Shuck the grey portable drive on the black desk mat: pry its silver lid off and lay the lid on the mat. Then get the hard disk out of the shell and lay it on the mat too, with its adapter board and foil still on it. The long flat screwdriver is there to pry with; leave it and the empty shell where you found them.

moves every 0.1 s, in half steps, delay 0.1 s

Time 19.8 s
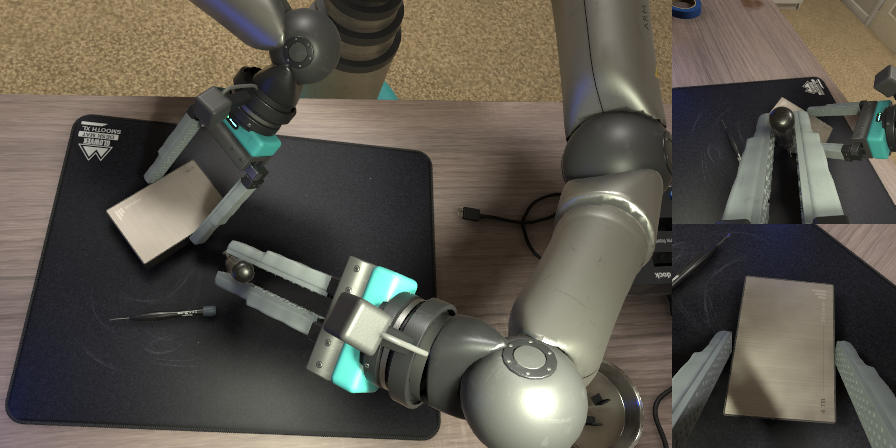C567 R475655313446572456437500577080e455596377 L493613285427550547533465588014e576602308

hold
hold
R500500500500500500460
R500500500500500500460
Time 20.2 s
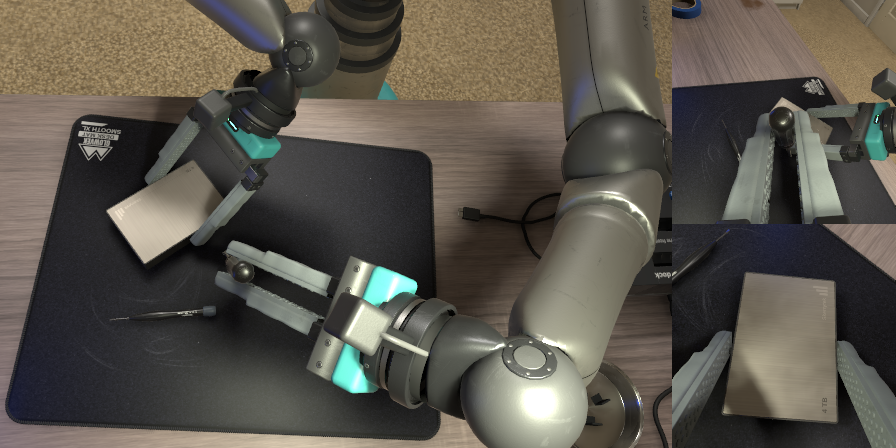C567 R475656313446572456437500577080e455596377 L493613285427550547533465588014e576602308

R500500500500500500490
R500500500500500500490
R500500500500500500490
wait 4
R499478502
R496460503503496499500
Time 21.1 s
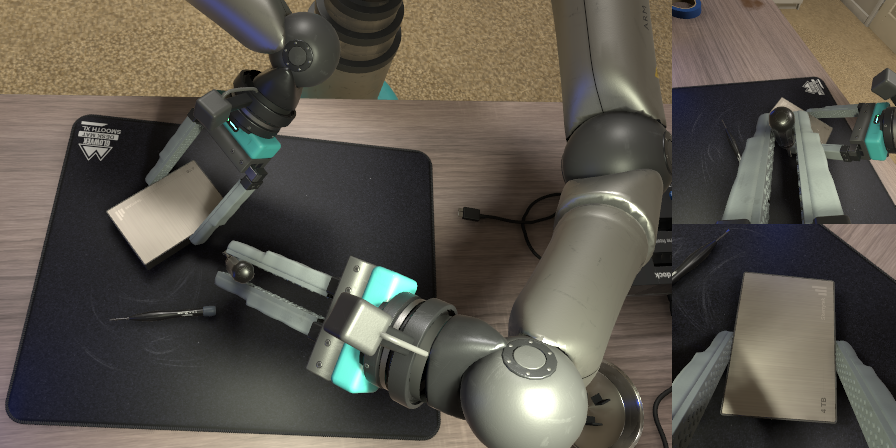C567 R475656313446572456437499577077e455596377 L493613285427550547533465588014e576602308

R496462503515482497500
R500478504529466492500
R501486507538456488500
R500486509539452486500
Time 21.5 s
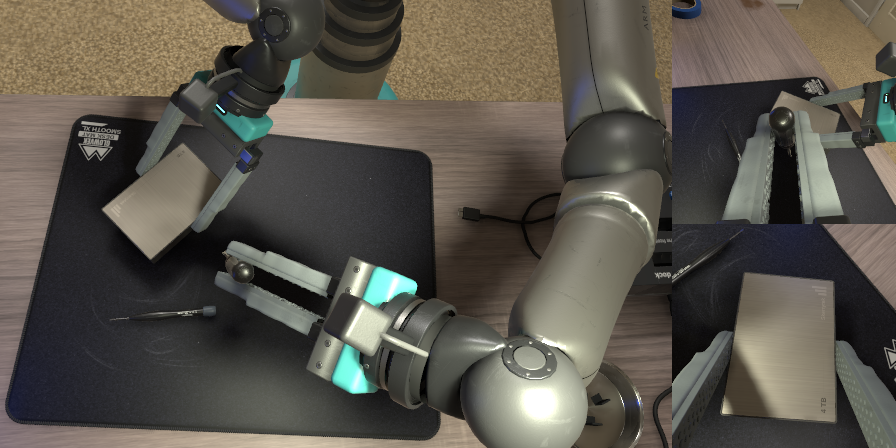C567 R475649314456580459424492565077e450590379 L493613285427550547533465588014e576602308

R497488510534450486500
R497490510526448484500
R500490509519444481500
R500492509514442478500
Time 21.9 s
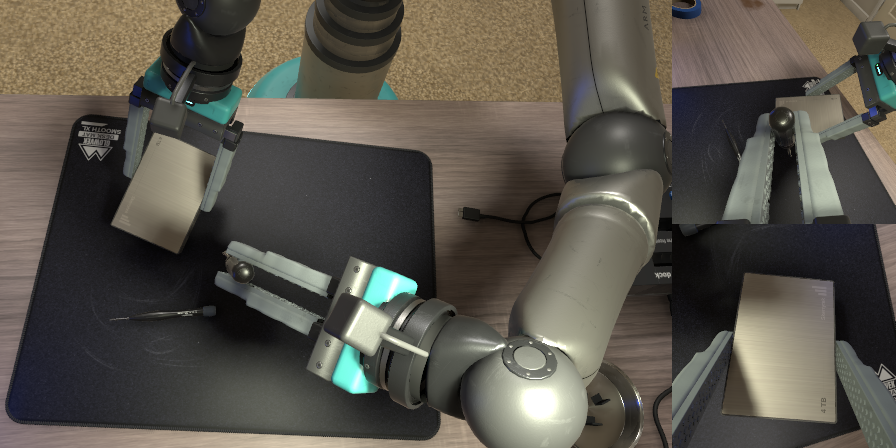C567 R474647316477592467407489534077e443585385 L493613285427550547533465588014e576602308

R498496508507442479500
R499498506499442477500
R499502506487444477500
R497504505480444478500
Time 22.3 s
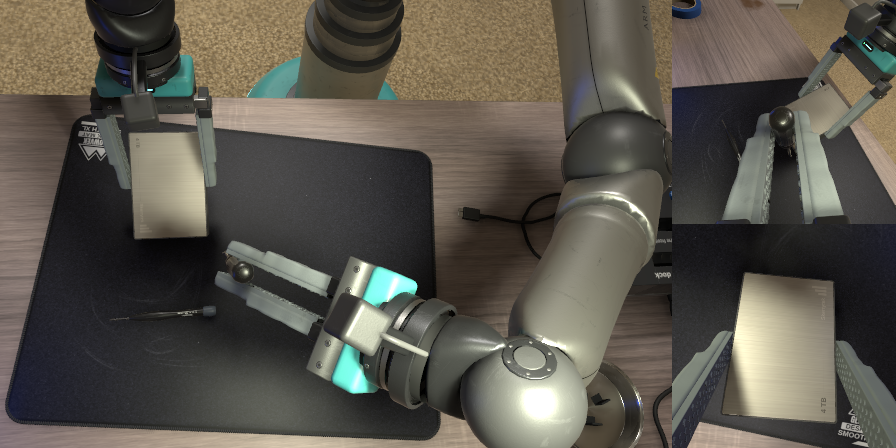C567 R475646317507595469400504492077e436586394 L493613285427550547533465588014e576602308

R497508505470448484500
R495510502461454489500
R496514503455460492500
R495516502454466494500
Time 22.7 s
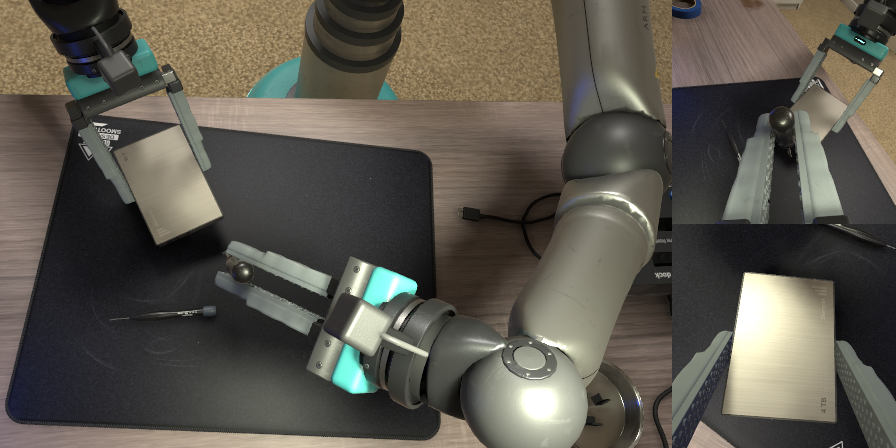C567 R474649318534582455414509450077e431594407 L493613285427550547533465588014e576602308

R496526503468476497500
R496532503485488499500
R500528500
R500520500
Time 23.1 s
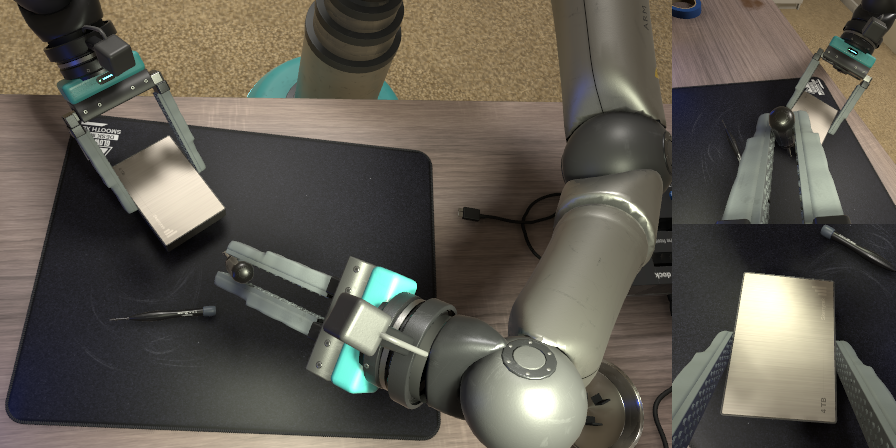C567 R473654318543572445422499437077e430603416 L493613285427550547533465588014e576602308

R502510501
hold
hold
L485502515494502495500
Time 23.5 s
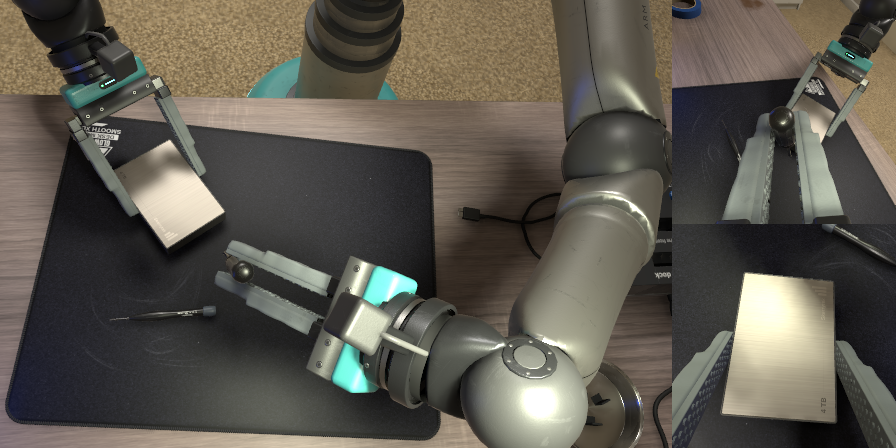C567 R473656318543571445422499437077e430604416 L493613285427550547533465588014e576602308

L469506533488504489500
L454508553479504484500
L445510562476504481500
L444510564476506481500
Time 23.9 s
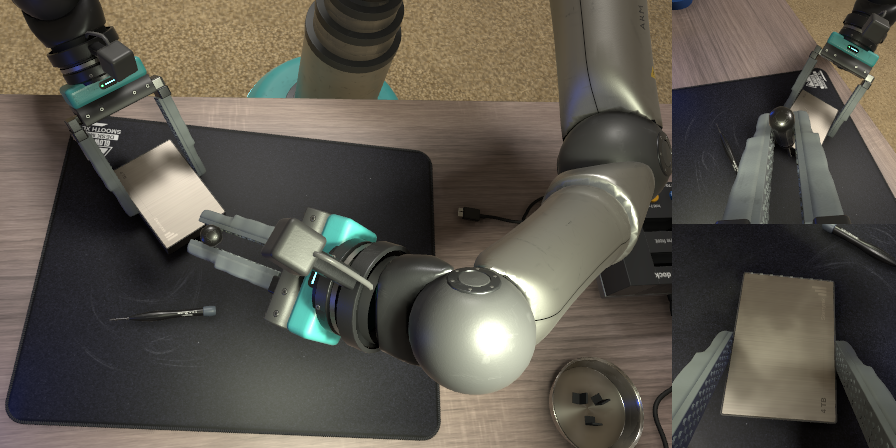C567 R473656318543571445422499437077e430604416 L487614292432559543532471590014e575602308

L448512556478506482500
L467520537484504487500
L485528517
L498522504
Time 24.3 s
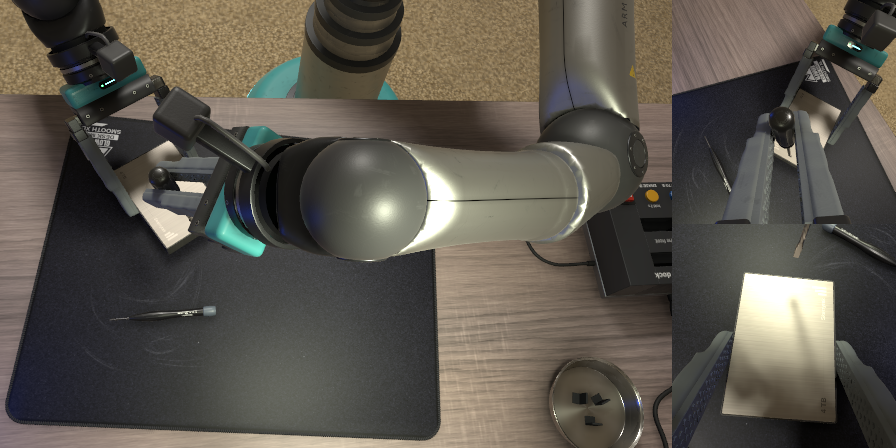C567 R473656318543571445422499437077e430604416 L477618303442574535533482593014e568601307

L500508500500500500500
hold
L500500500
hold
L501508503501502503500
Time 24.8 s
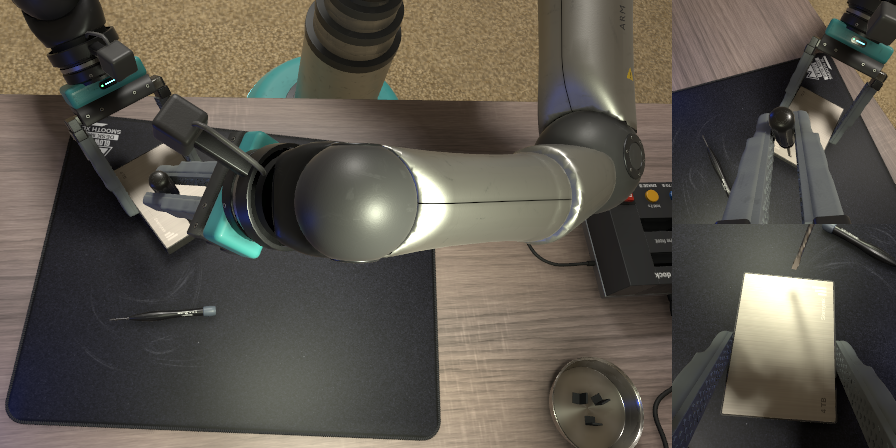C567 R473656318543571445422499437077e430604416 L477620304442574535533482593014e569602307

L504514505
L503512504501500503500
hold
hold
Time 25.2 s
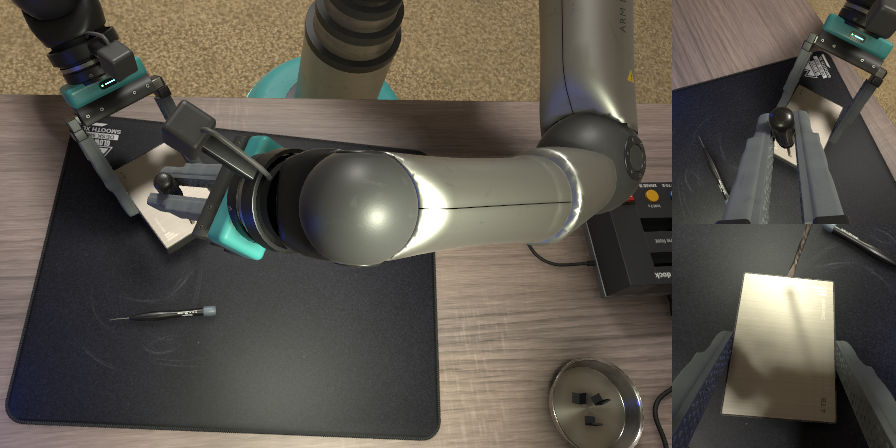C567 R473656318543571445422499437077e430604416 L477622304441573535534482592014e570604308

hold
L505502496500502500500
L505506494
L503508495
L501508498501500498500
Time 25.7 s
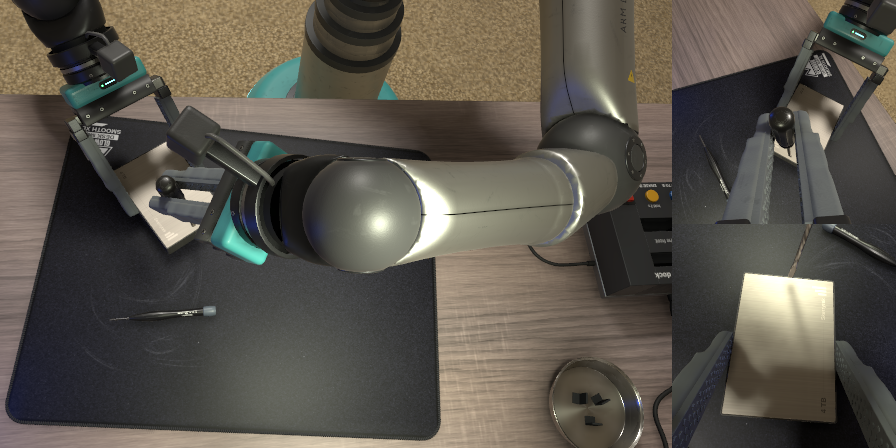C567 R473656318543571445422499437077e430604416 L478622304441572536535482592014e570604308

L500506500
L500506500
hold
L501504498
L502504496
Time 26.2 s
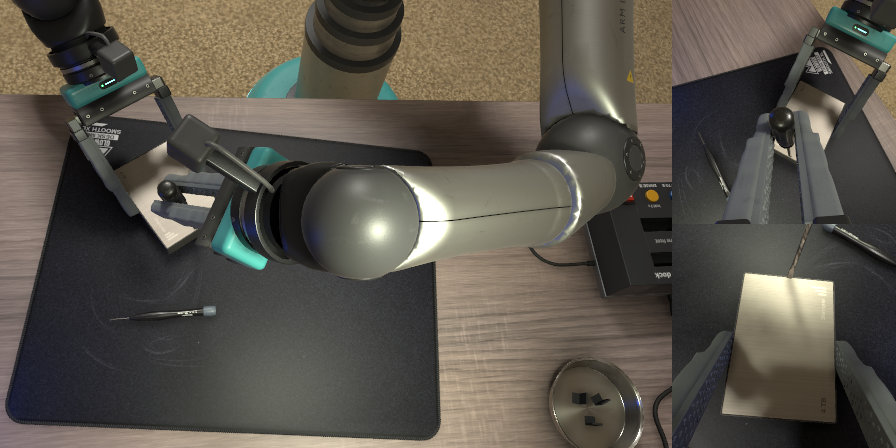C567 R473656318543572445422499437077e430604416 L478623303442573536534482592014e570604308

hold
L503504495
L505504496
L505504496
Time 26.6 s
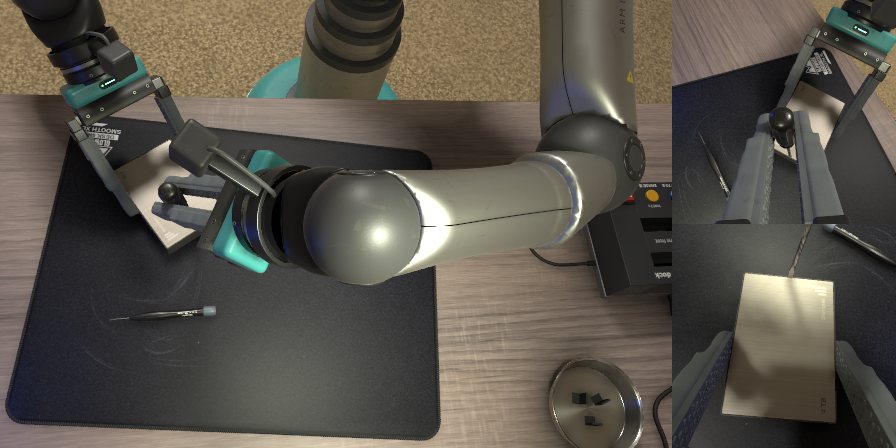C567 R473656318543571445422499437077e430604416 L478623303441572537535481592014e570604308

L505504496
hold
hold
L502504496
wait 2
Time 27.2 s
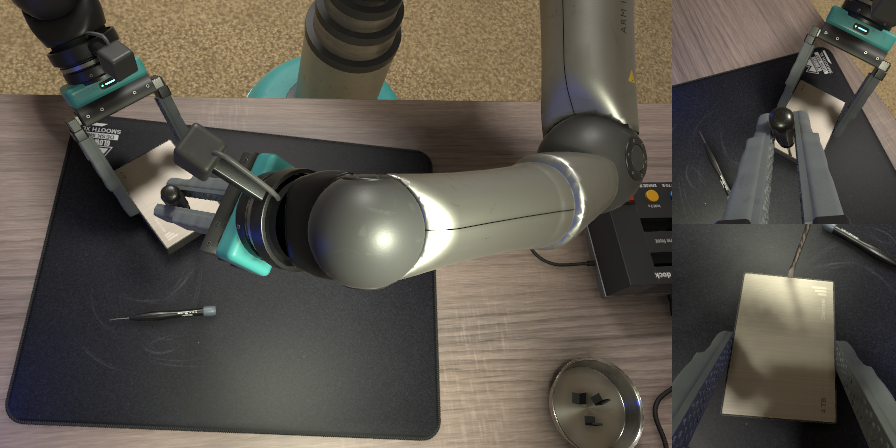C567 R473656318543571445422499437077e430604416 L479623303441572537535481592014e571604308

L501508498
L500510500
L502514501
L501516503
L501520503
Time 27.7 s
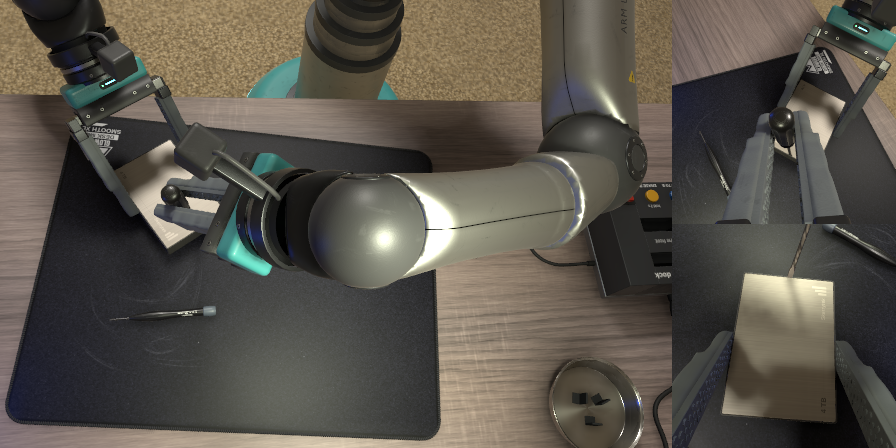C567 R473656318543572445422499437077e430604416 L479623303441572537535481592014e571604308

L502522505496500498500
L512522511489500508500
L522522518481500519500
L527524521476500524500
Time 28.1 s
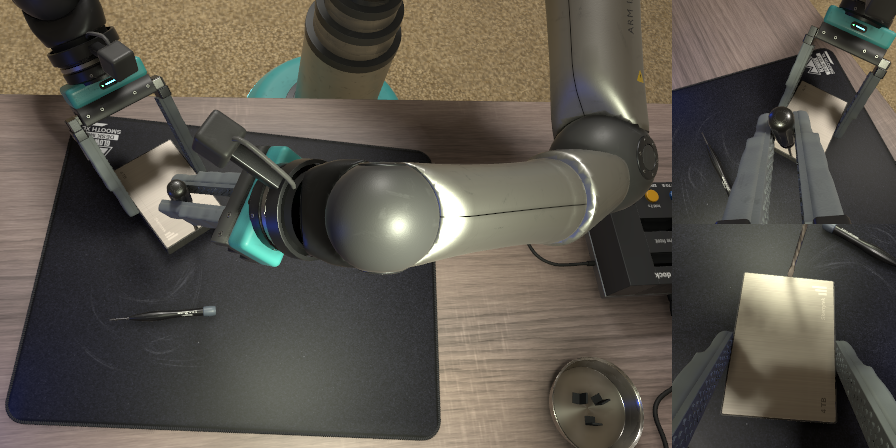C567 R473656318543572445422499437077e430604416 L480623304436569533535488593014e574605309

L525526522478502520500
L515526515486502511500
L504526505494500499500
L490526493503500486500
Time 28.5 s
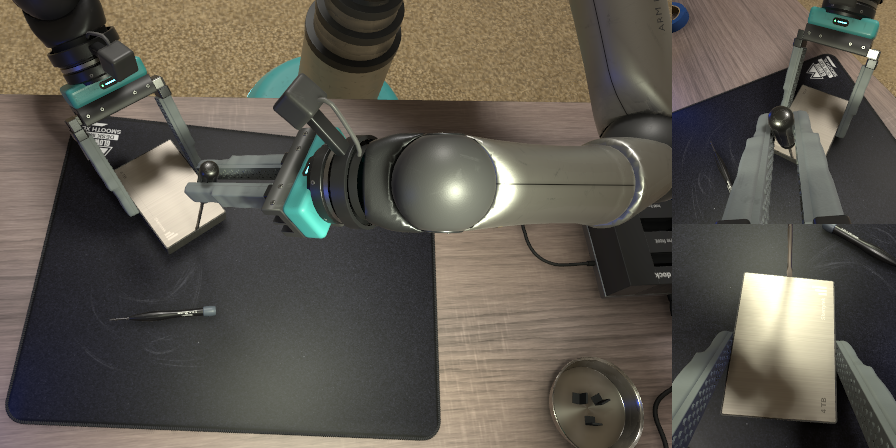C567 R473656318543572445422499437077e430604416 L485623308426562526536504593014e589607314

L483526485513500480500
L496528478521500490500
L514528473525500508500
L523530474527500518500
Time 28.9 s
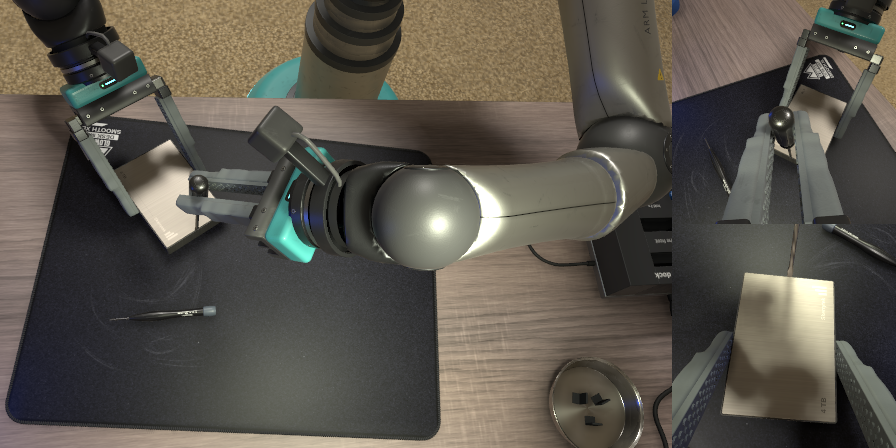C567 R473656318543572445422499438077e430604416 L484623304429561534537491593014e583607312

L520532474527500518500
L517536475527500517500
L516538477527500517500
L516538479527500518500
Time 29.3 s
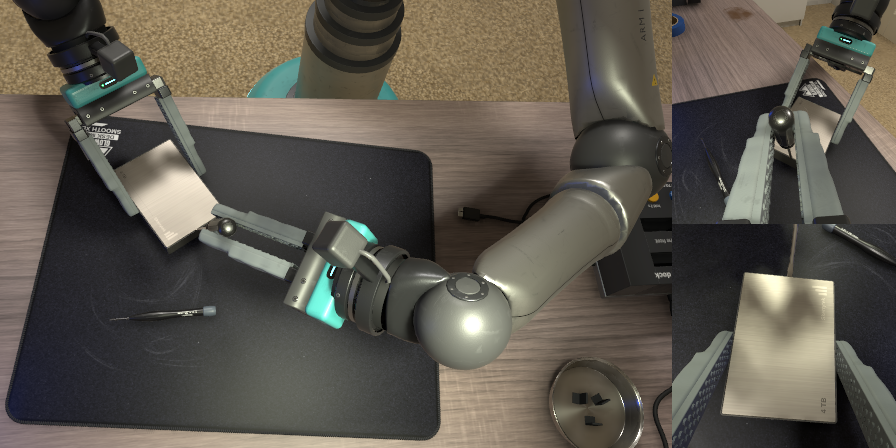C567 R473656318543572445422499438077e430604416 L489626297420540545539477589014e586613315

L516540481528500519500
L513542484528500519500
L509542487525500517500
L502534496515502510500
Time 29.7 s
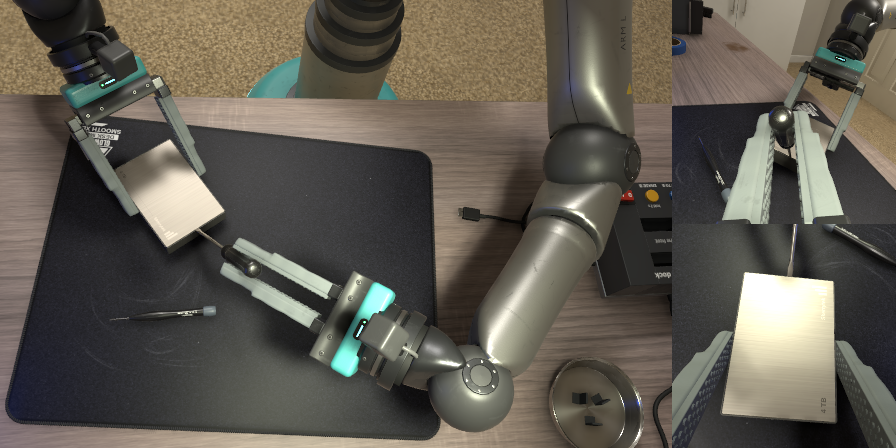C567 R473656318543572445422499438077e430604416 L494630292415515551544466583014e582619317

hold
hold
hold
L494514508
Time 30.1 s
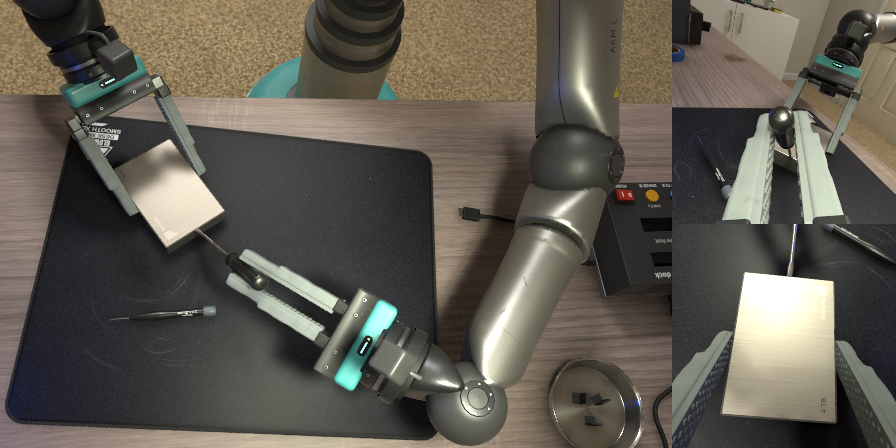C567 R473656319543572445422499438077e430604416 L494632291415509552546464581014e579620318

L495512506
L496508503
L499506502498500495500
L500506500504492488500
L500506500508484484500
L500506500512482481500
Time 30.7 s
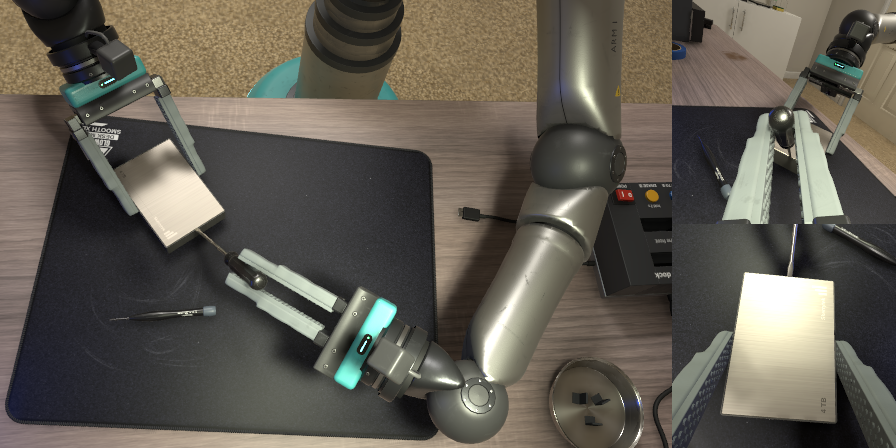C567 R473656319543571445422499438077e430604416 L494631291415510551544463581014e580621318

L498506499512480481500
L498506499512480481500
L498506499512480481500e545484508
Re499496497 L498506499514478482500
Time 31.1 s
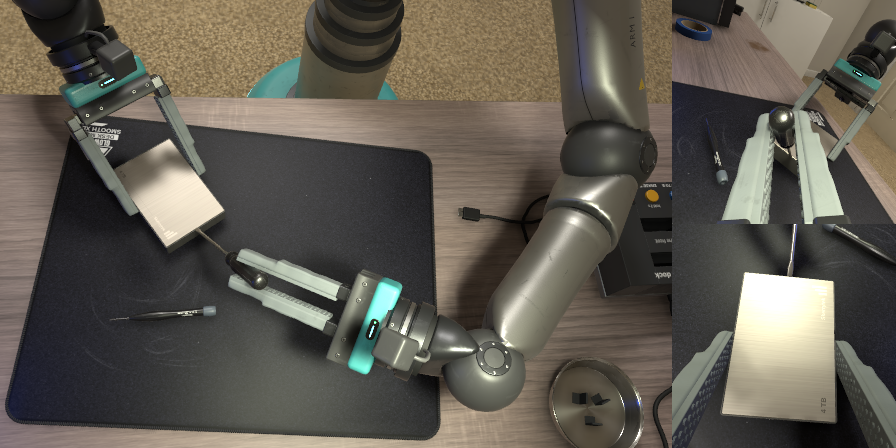C567 R473656319543571445422499437077e430604416 L494632290410516540528452583014e589620321

L498506499514480482500
L499506502508488489500
L499506502
L499506502499500497500
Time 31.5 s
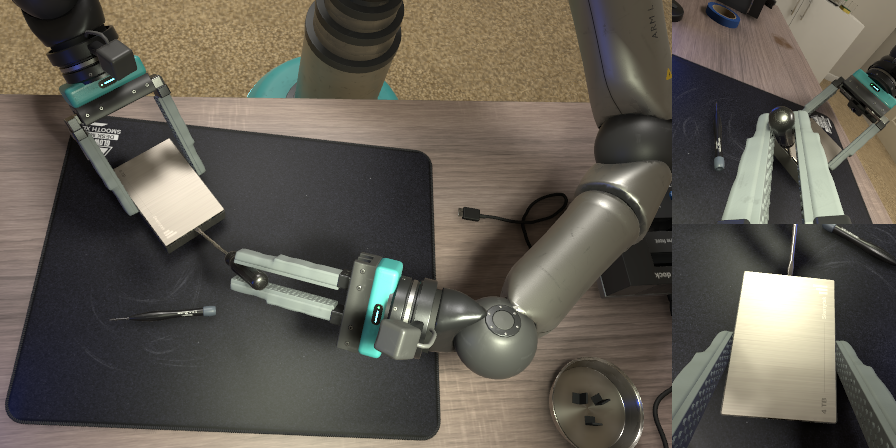C567 R473656319543571445422499437077e430603416 L494632290407523529511442581014e596616322

hold
hold
L499506502493510505500
L499506502485522515500
L499504502482526518500
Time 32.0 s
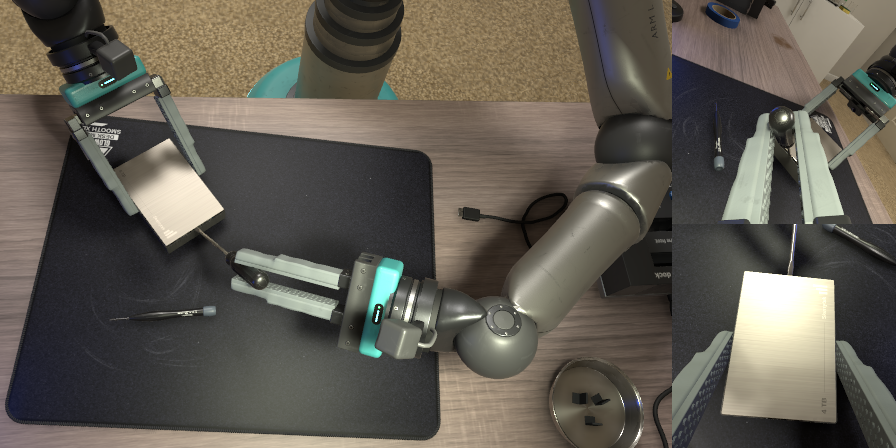C567 R473656319543571445422499437077e430603416 L494632290407523529511442581014e595617322

L498504504481526519500
L499504502481526519500
L499504502484524519500
L497504501489516512500
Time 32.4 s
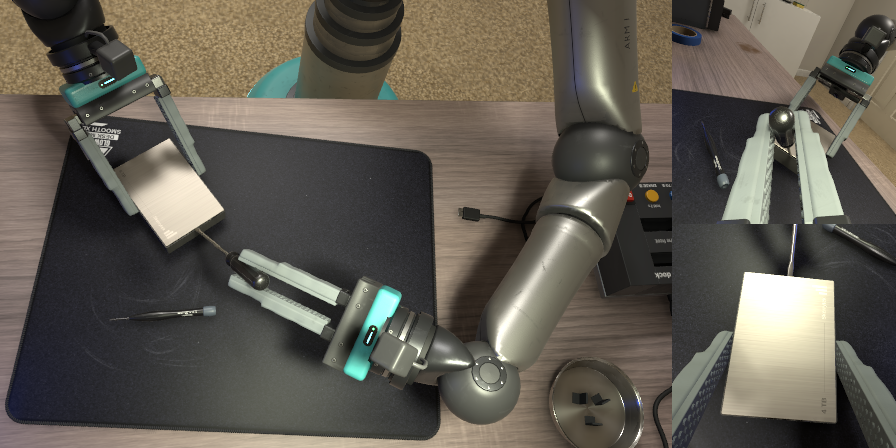C567 R473656319543571445422499437077e430603416 L495632290412513547537457582014e584620319

L497502501
hold
hold
L496498503
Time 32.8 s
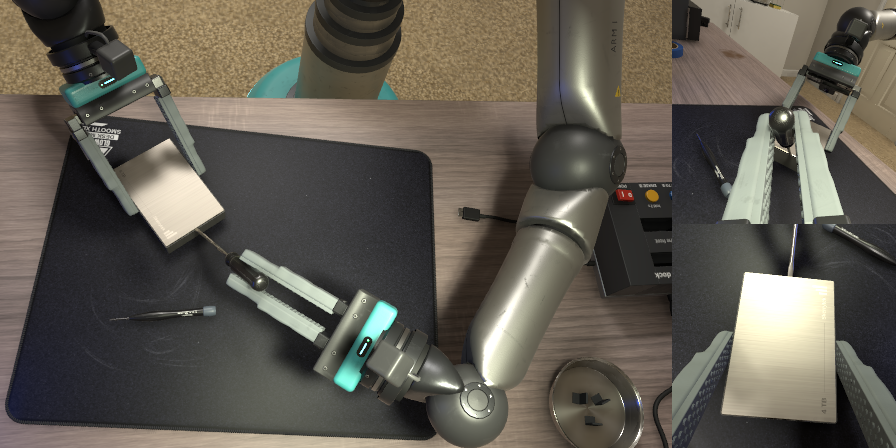C567 R473656319543571445422499437077e430603416 L495632291415510552546463581014e579620317

L497492505
L497484505
L497476505
L495472504502500501500
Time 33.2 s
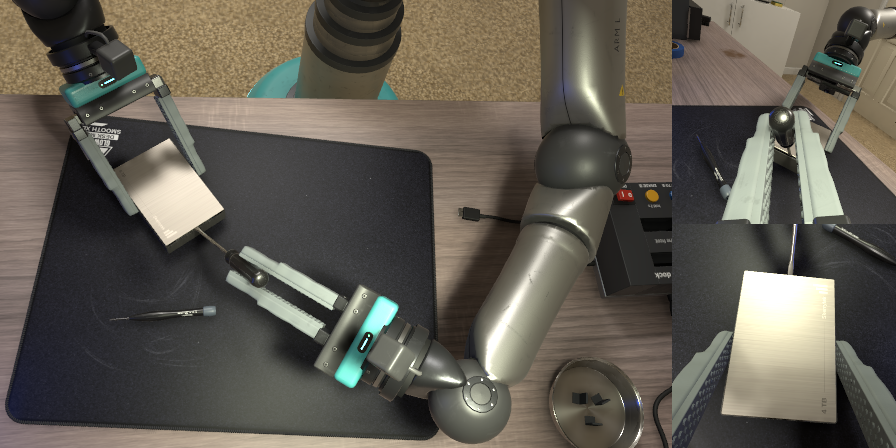C567 R473656319543571445422499437077e430603416 L494630291415512552545464582014e580619317

L495474506
L495482504
hold
hold
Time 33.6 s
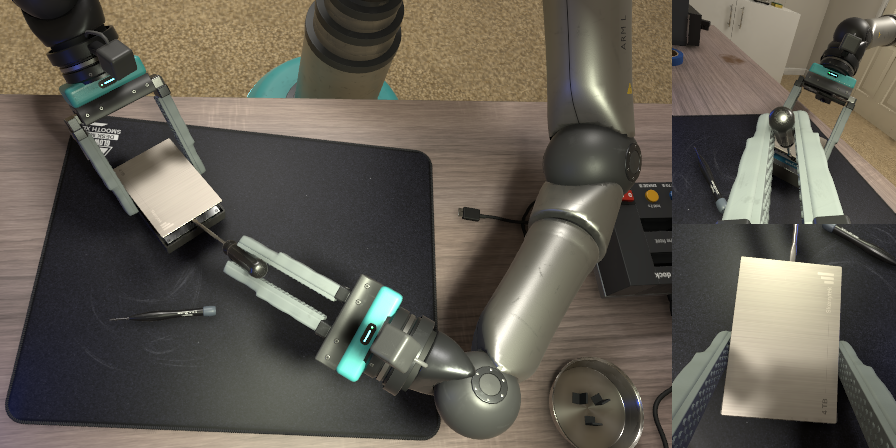C567 R473656319543571445422499437077e430603416 L494626292415512552545464582014e582618317

hold
R500502500
R500500500501500498510
hold
hold
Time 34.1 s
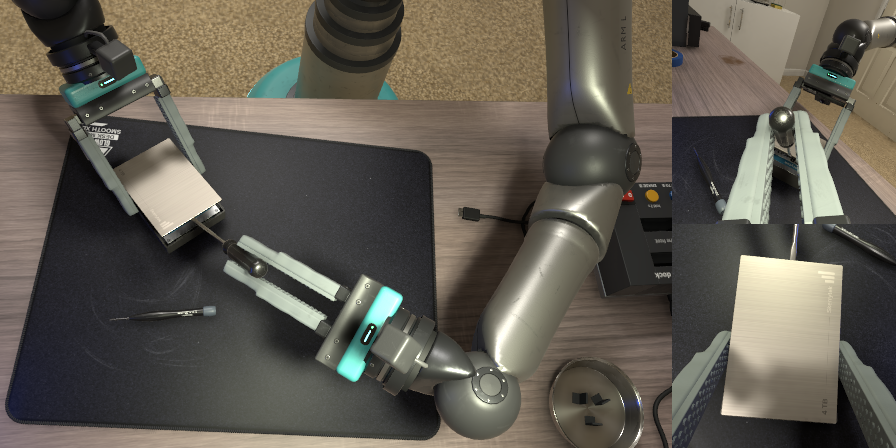C567 R473656319543571445422499437080e430603416 L494625292415512552545463582014e582618317

hold
hold
hold
R502488496
R505478494499500502500
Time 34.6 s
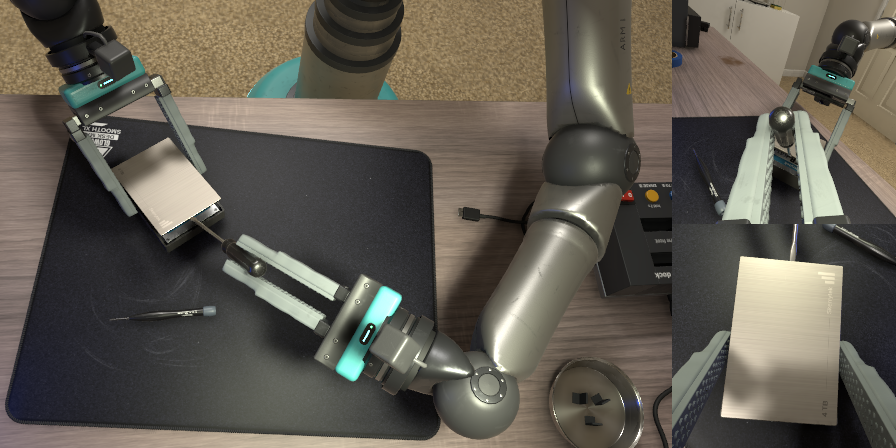C567 R473656319544571445422500437080e430603416 L494625292415511552545463581014e582618317

R508472493
R506476492
R503486495
R501494498
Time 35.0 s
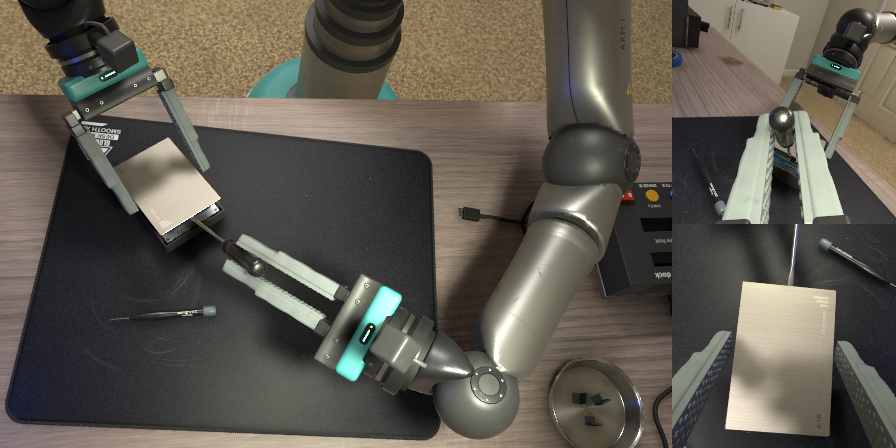C567 R474650317543571445422499437080e430601415 L494625292415511552545463581014e581618317

hold
R500500500498500499496
hold
R500500500500500500496
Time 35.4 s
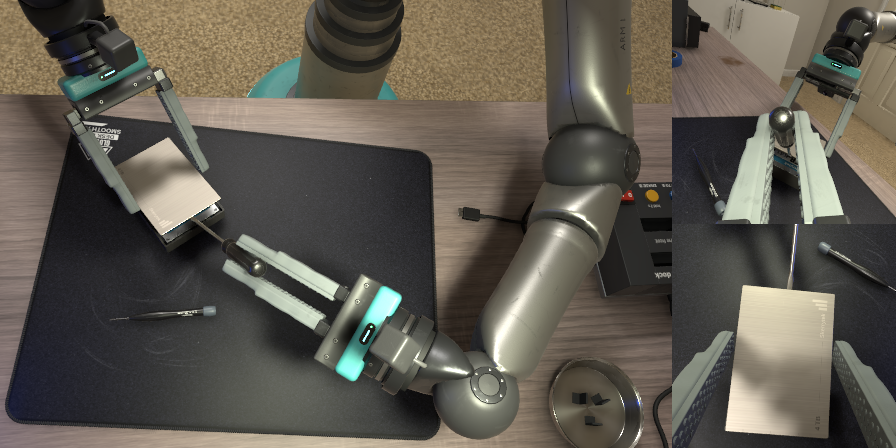C567 R474650317543571445422499437077e430601415 L494625292415511552545463581014e581618317

hold
R500500500500500500496
R500500500500500500505
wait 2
R497478505
R496460512500496500500
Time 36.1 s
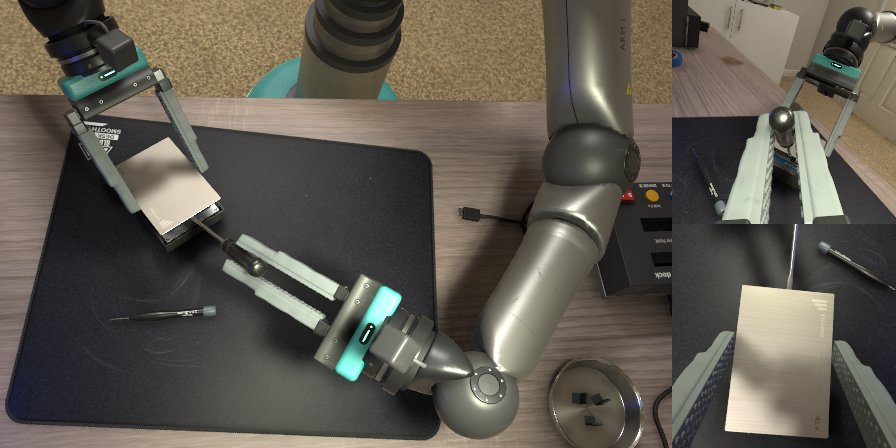C567 R474650317543571445422499437075e430601415 L494625292415511552545463581014e581618317

R516462517503484504500
R545478521505468507500 L500500500498500499500
R573496524505454512500 L495494504490500493500
R592512527507444513500 L487488511481500485500
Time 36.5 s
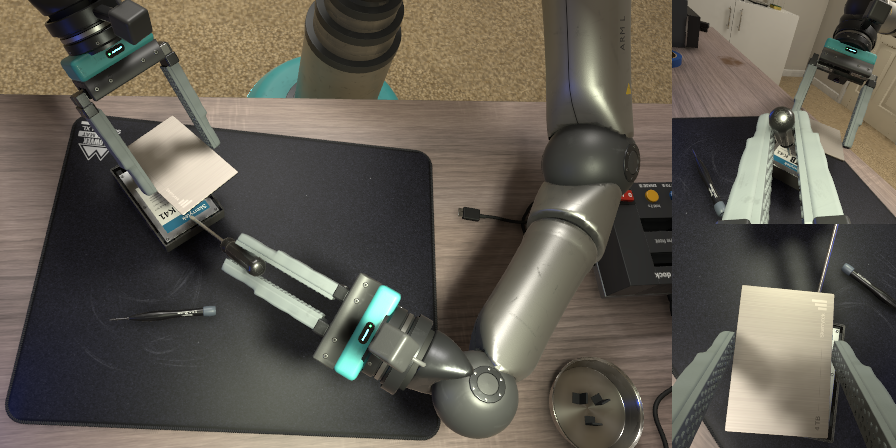C567 R480643321549574454433497426075e429597414 L493625292415512552545464582014e581618317

R600520529509438514500 L476480519469500477500
R597522530511436514500 L470476523464498470500
R589522528509440514500 L469474525460498468500
R576524524507448513500 L472476524460500468500
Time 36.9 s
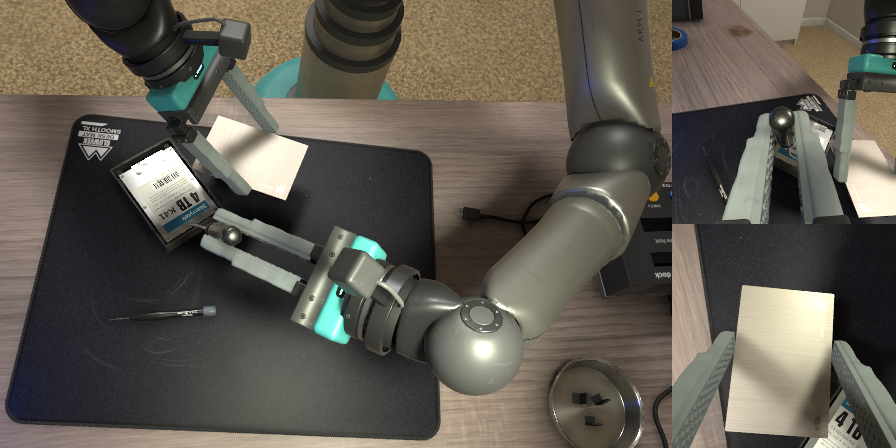C567 R501648327555582483473498404075e435597399 L488621296420539545539476589014e585613315

R548536516504468509500 L478480516468500474500
R523546508 L486484511477498484500
R508540502500498500500 L492492507489500492500
R500528500
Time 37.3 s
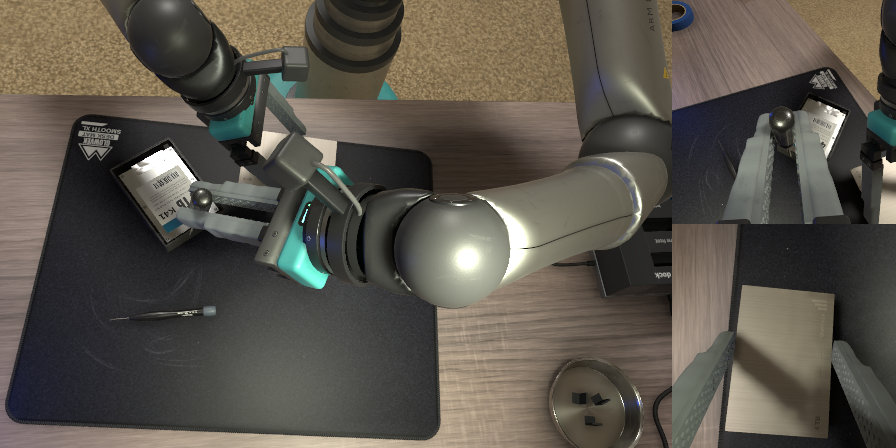C567 R510656330553585496493500400075e443600389 L484617300428560534536490593014e582605310

hold
R500504500
hold
hold
R500500500500500500510
